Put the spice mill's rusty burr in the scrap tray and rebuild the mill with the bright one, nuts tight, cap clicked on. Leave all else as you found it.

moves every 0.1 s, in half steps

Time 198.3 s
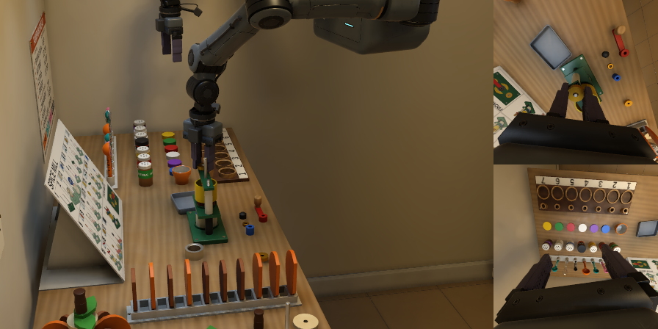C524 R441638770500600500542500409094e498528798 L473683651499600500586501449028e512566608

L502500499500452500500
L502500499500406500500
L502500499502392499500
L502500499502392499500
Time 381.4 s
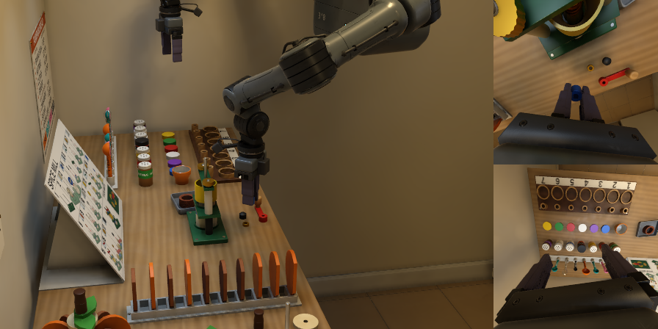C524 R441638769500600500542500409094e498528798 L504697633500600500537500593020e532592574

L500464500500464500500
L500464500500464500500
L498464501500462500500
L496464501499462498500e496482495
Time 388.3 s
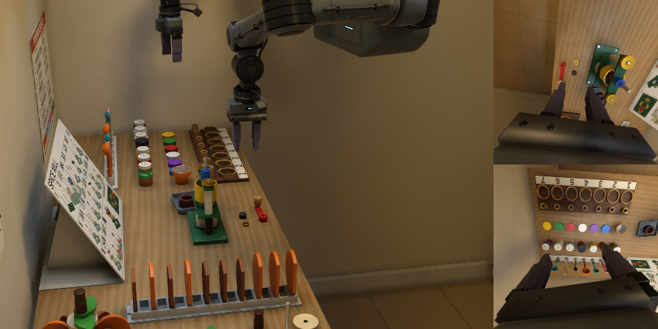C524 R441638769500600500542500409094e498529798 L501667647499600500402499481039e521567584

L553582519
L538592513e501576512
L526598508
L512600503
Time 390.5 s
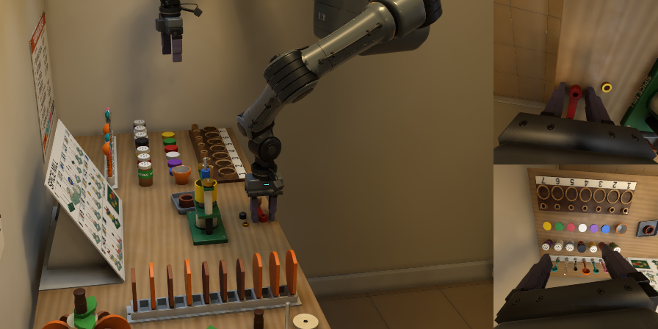C524 R441638770500600500542500409094e498528798 L513721651500600500402500480039e525603595

L500500500500500500461
hold
L500500500
hold
hold
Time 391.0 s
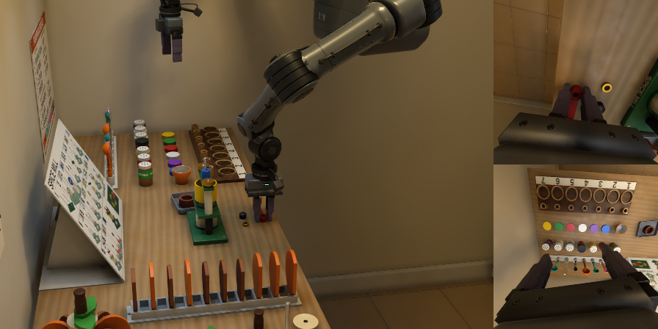C524 R441638770500600500542500409094e498528798 L513721651500600500402500480023e525603595

hold
hold
hold
L500486500
L500470500
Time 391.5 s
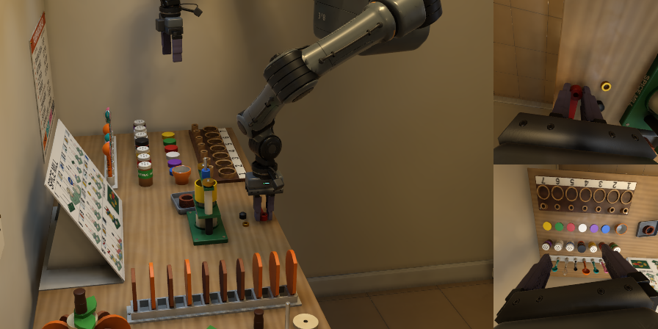C524 R441638770500600500542500409094e498529798 L513719651500600500402500480023e525603594

L499444498
L500422500e488450479
L500408500e485440481
L498402501e488440481
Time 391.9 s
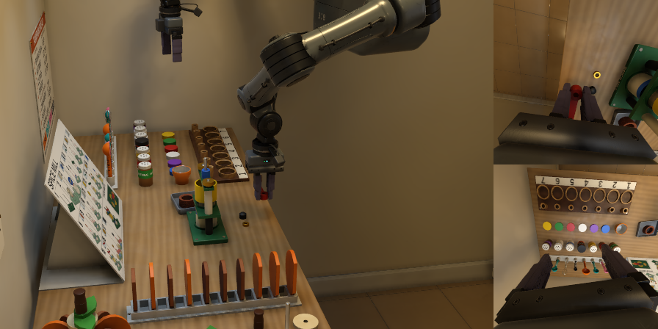C524 R441638769500600500542500409094e498528798 L513701651499600500402499480023e522593590

L497402500e491438482
L492402496
L484404495
L474408492
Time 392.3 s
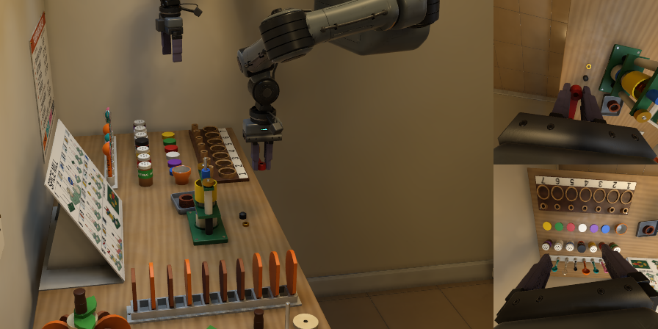C524 R441638770500600500542500409094e498528798 L511679650499600500402499480023e521579586

L459414486500502500500
L445422482e501438489
L432436477e502446493
L420450476e502462499
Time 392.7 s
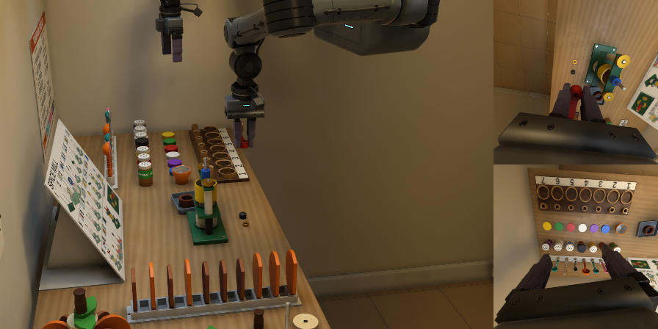C524 R441638770500600500542500409094e498529798 L497663646500600500402500481023e522566583

L412466472e495460514
L411480470500502500500e492458519
L421494473e490476523
L438510479
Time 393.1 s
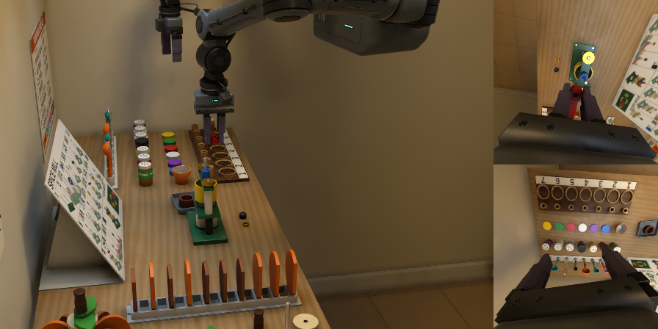C524 R441638769500600500542500409094e498529798 L479660640500600500402500482023e520559587

L463528488
L479538493
L490532497
L497516500
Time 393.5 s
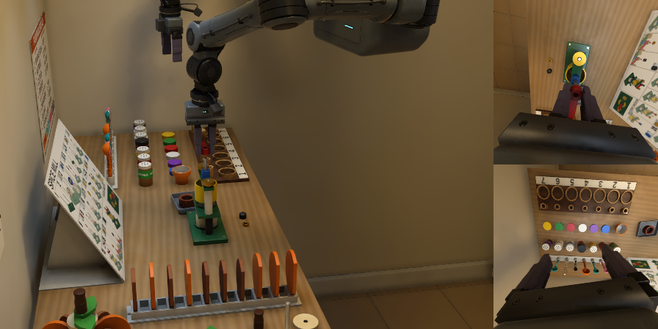C524 R441638770500600500542500409094e498529798 L475666638500600500402500482023e519563589

L500506500
hold
hold
L500506500
L500514500
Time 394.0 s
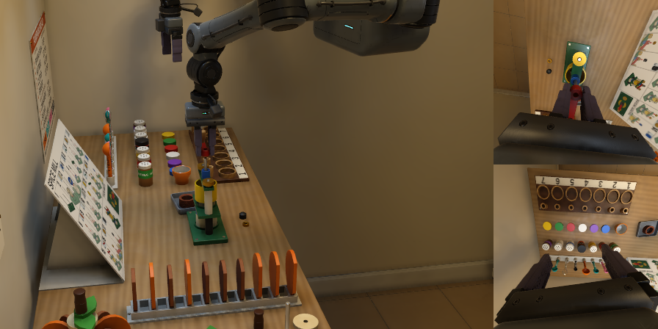C524 R441638769500600500542500409094e498529798 L475667638500600500402500482023e518564589

L501520502
L501526502
L500534500
L500538500
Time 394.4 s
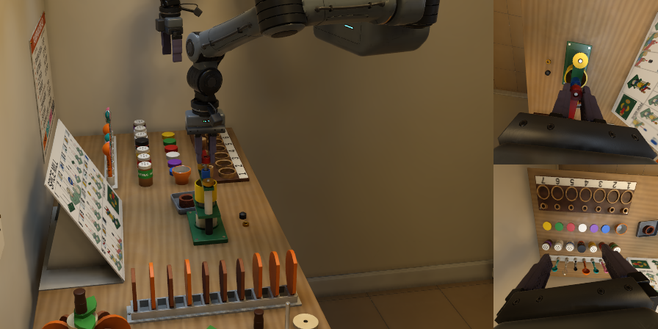C524 R441638769500600500542500409094e498529798 L475672638500600500402500482023e518568590

L500528500
L499514498
L499506498
hold
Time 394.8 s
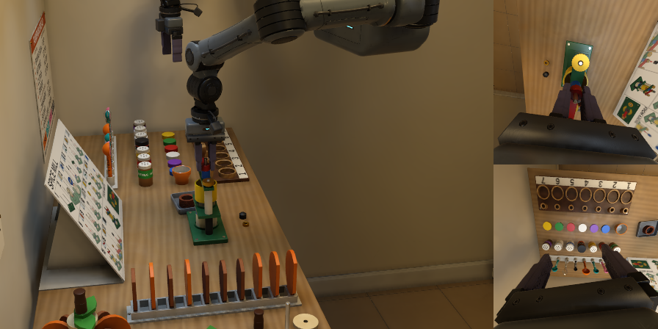C524 R441638770500600500542500409094e498529798 L475677638500600500402500482023e518571591

hold
L500500500500500500515
hold
hold
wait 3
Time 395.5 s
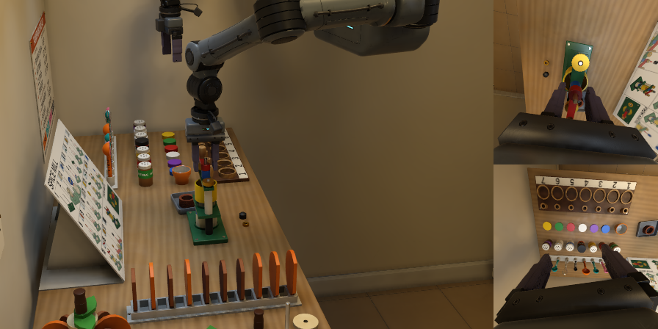C524 R441638769500600500542500409094e498529798 L475677638500600500402500482038e518571591

L500492500
L500480500
L500458500e501466494
L502434499
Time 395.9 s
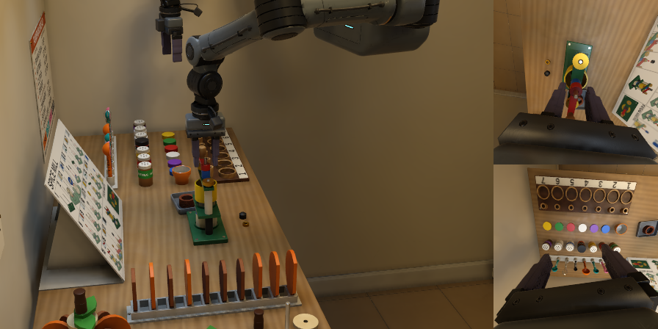C524 R441638770500600500542500409094e498528798 L475673638500600500402500482038e518567590

L508430501500500500494
L521446504
L540470509
L560494512
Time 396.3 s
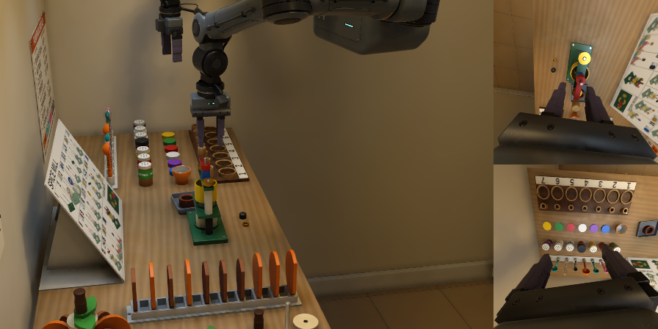C524 R441638769500600500542500409094e498528798 L480661639499600500402499482038e520560586

L574522513
L577546514e506524488
L567568514
L550582509
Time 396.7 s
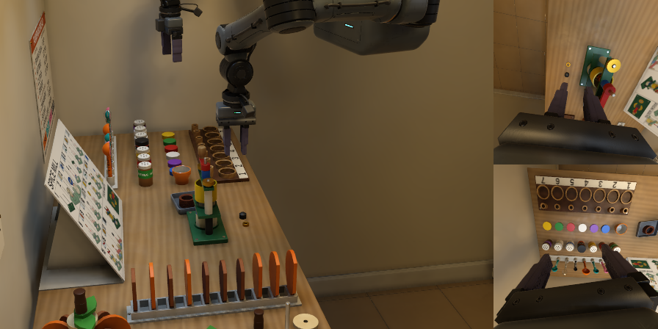C524 R441638769500600500542500409094e498528798 L496670642499600500402499482032e522565583

L535592506
L521598504500498500500
L512600503e498566520
L507600502e499560521
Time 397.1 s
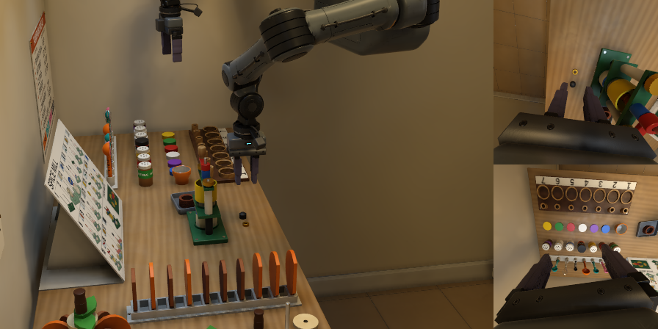C524 R441638769500600500542500409094e498528798 L501692643500600500402500481032e521580586

L503590500
L501574502
L499552498
L499528498
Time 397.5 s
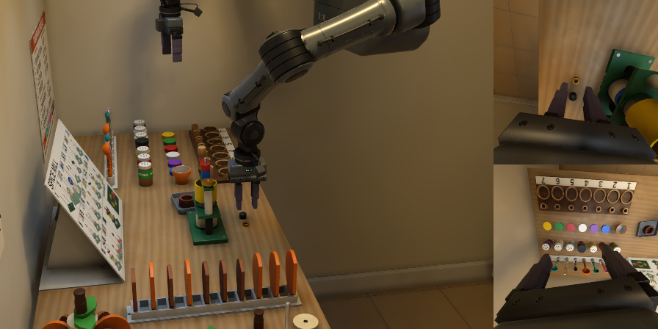C524 R441638770500600500542500409094e498529798 L502708643500600500402500481032e522591590

L500512500
hold
hold
hold
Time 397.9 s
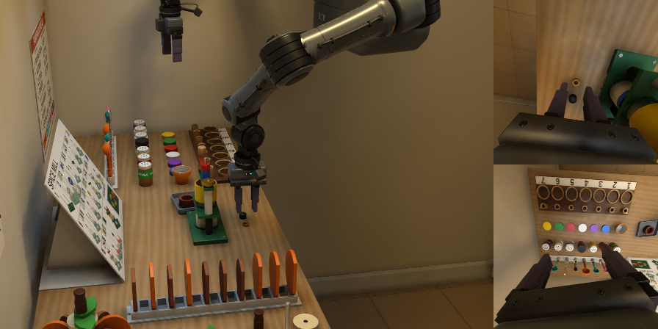C524 R441638770500600500542500409094e498529798 L502710643500600500402500481032e522592590

L499514498
L500530500
L501542502
L498546501e516544508
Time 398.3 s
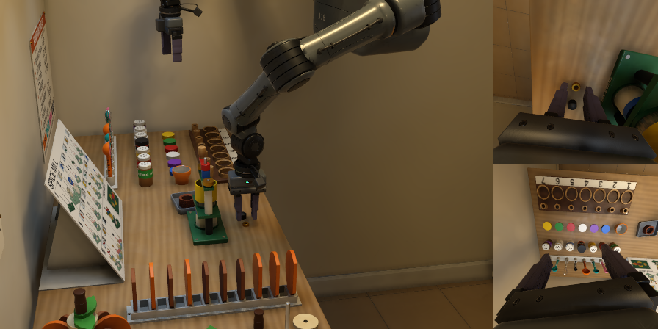C524 R441638770500600500542500409094e498529798 L502716643500600500402500481032e523596592

L499536498
L502520499
L499508498500500500500
L500502500
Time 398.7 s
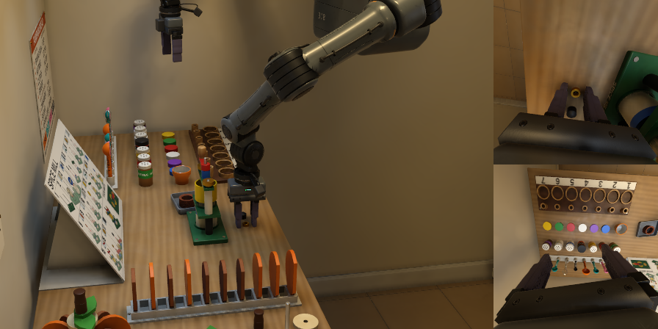C524 R441638769500600500542500409094e498528798 L502721643500600500402500481032e525602593

hold
L500500500500500500468
hold
hold
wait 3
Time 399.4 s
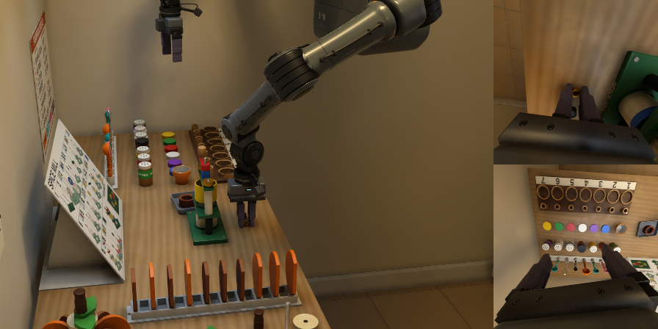C524 R441638770500600500542500409094e498528798 L502721643500600500402500481017e525602593

hold
hold
L500484500
L500466500
L500442500
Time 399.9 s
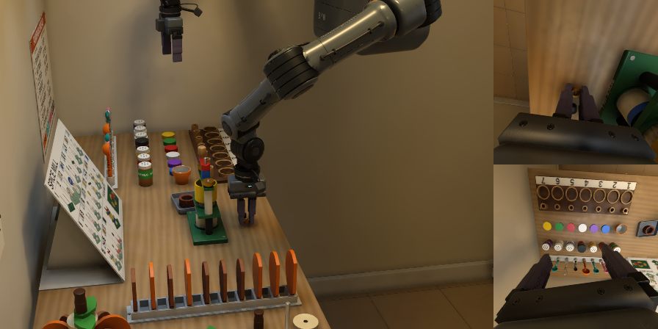C524 R441638770500600500542500409094e498528798 L502717643500600500402500481017e524599592

L500420500
L499406498e490440475
L499400498e492436476
L497398500e494436479
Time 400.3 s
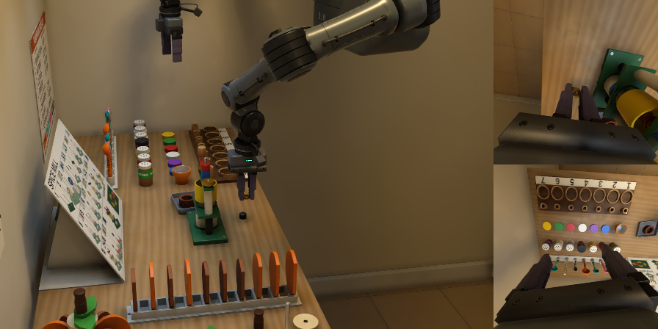C524 R441638769500600500542500409094e498529798 L502700643499600500402499481017e523587586

L494400499e495434484
L486400498
L476402496
L464408493
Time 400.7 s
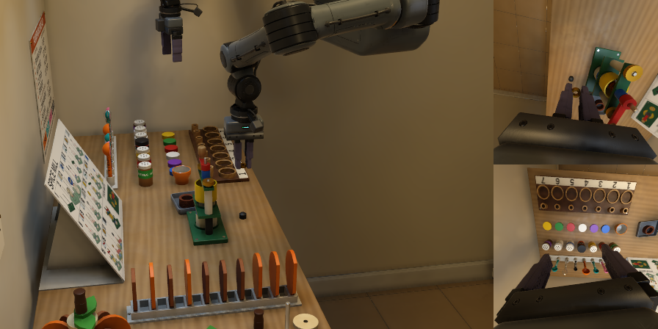C524 R441638770500600500542500409094e498529798 L499678643500600500402500481017e523573582

L449418489
L431436486e493448513
L419456484e487446528
L428480485e487464528
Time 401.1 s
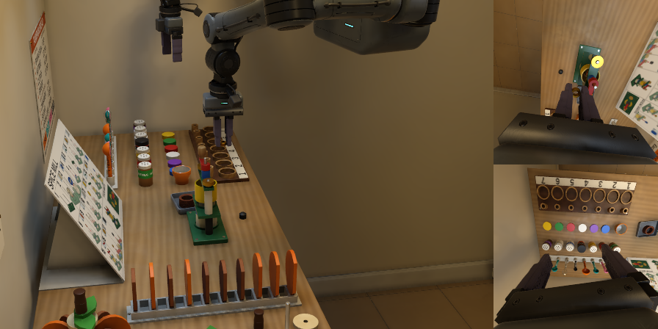C524 R441638769500600500542500409094e498528798 L484660640500600500402500481017e521561584

L444502490e489492521
L465524494e491514515
L482540496e493524511
L493534498
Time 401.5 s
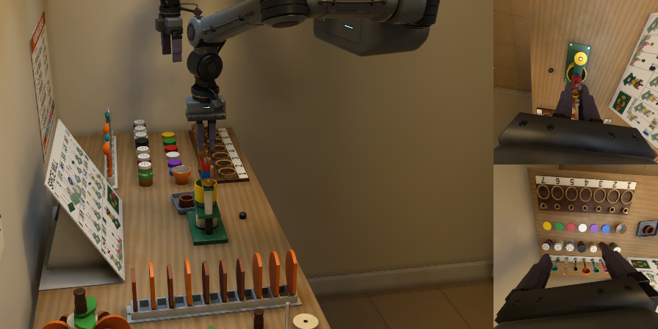C524 R441638770500600500542500409094e498529798 L475665638500600500402500481017e519562589

L497518500
L500508500
hold
L500500500
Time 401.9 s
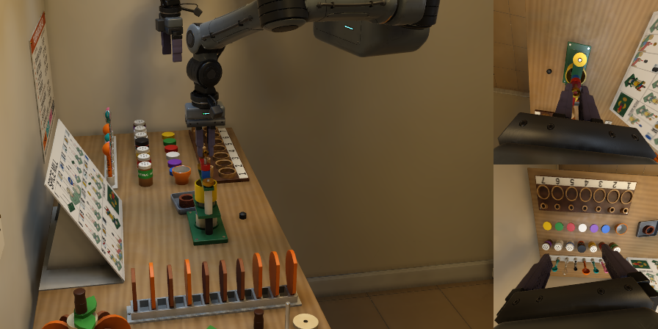C524 R441638770500600500542500409094e498529798 L475667638500600500402500481017e519564589

hold
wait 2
L502508499
L502516499
L502522499
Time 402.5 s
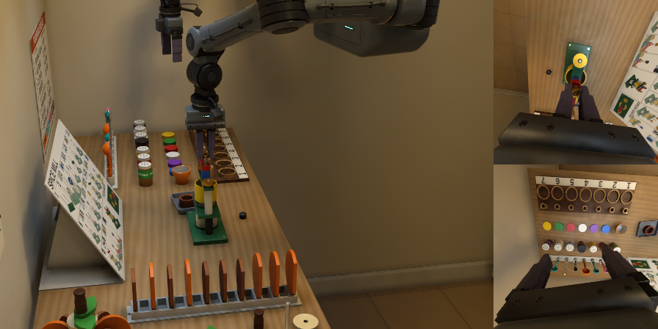C524 R441638769500600500542500409094e498529798 L475669638500600500402500481017e518565589

L500526500
L500522500
L500514500
L500506500
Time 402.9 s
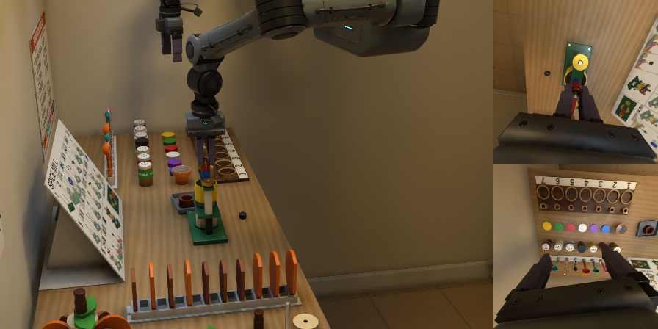C524 R441638769500600500542500409094e498529798 L475673638500600500402500481017e518568590

hold
hold
L500500500500500500515
hold
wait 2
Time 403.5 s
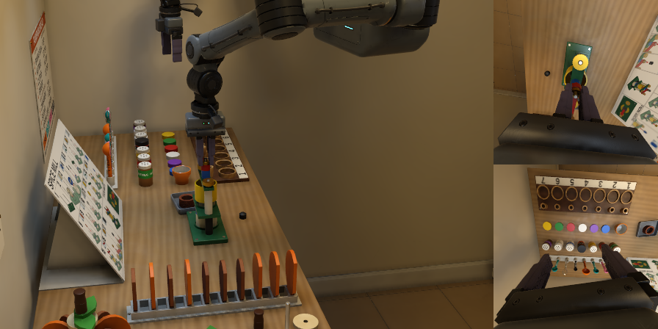C524 R441638770500600500542500409094e498529798 L475673638500600500402500481017e518568590

hold
hold
L500494500
L500482500
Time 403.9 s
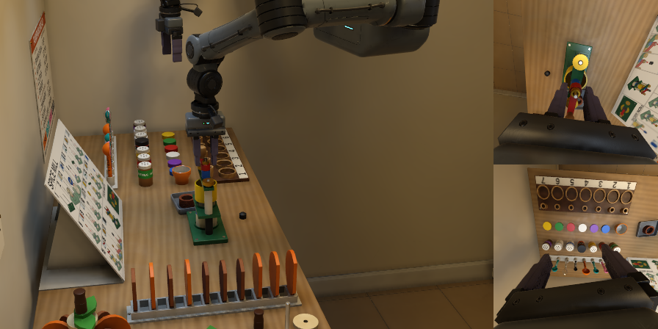C524 R441638770500600500542500409094e498529798 L475673638500600500402500481032e518568590

L501462502
L505442504
L515444509500500500503
L525462519e503472498
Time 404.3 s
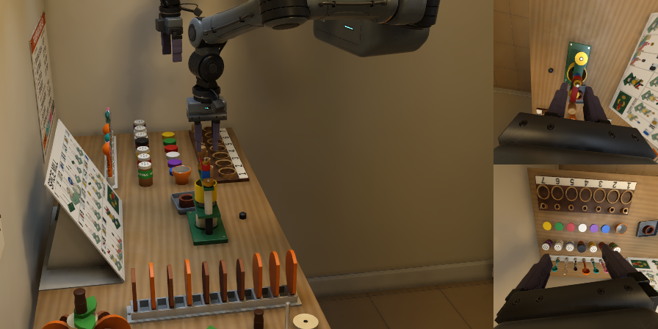C524 R441638769500600500542500409094e498529798 L477662639499600500402499481032e519562588

L543486530
L558506541
L567530547
L563552545
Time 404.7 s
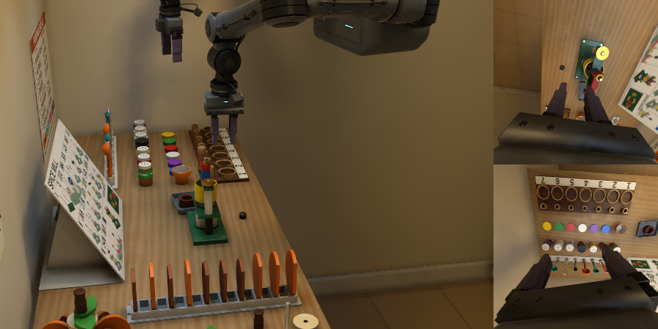C524 R441638769500600500542500409094e498529798 L489663647500600500402500481035e519563588

L554572537
L541584529e490554526
L528590519e492556526
L517594512e497562522
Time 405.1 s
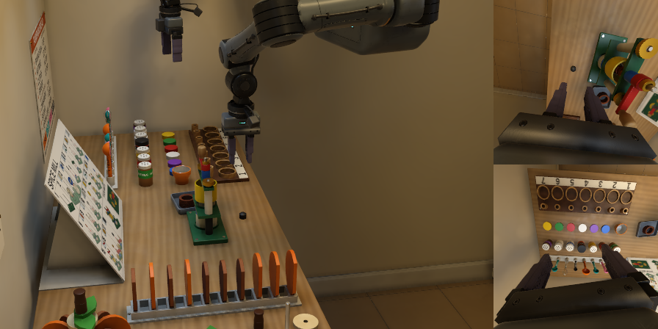C524 R441638770500600500542500409094e498528798 L497679653500600500402500481035e517575594

L511598507e502566519
L505596504e503562523
L501588502
L500572500
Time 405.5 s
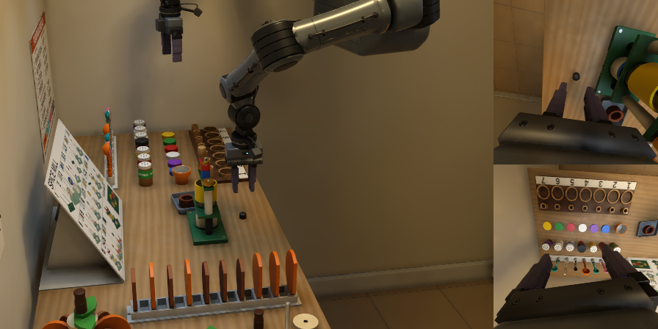C524 R441638770500600500542500409094e498529798 L499702655500600500402500481035e518589599

L499548498
L499526498
L500512500
hold
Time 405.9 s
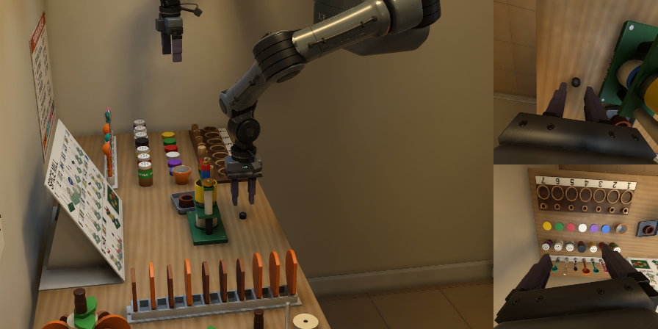C524 R441638770500600500542500409094e498529798 L499710655500600500402500481035e519594600

hold
hold
L499514498
L500530497
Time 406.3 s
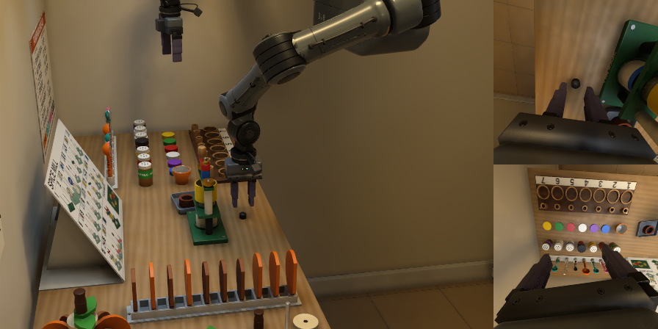C524 R441638769500600500542500409094e498529798 L499712654500600500402500481035e519595601

L502542499
L500546500
L500534500e512532506
L500518500e513524497
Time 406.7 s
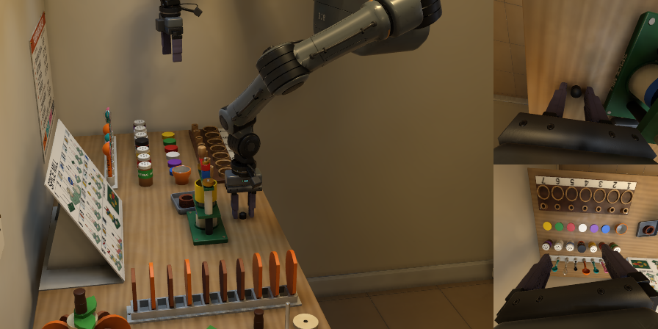C524 R441638770500600500542500409094e498529798 L499720654500600500402500481035e521601603

hold
L500502500
hold
L500500500500500500465
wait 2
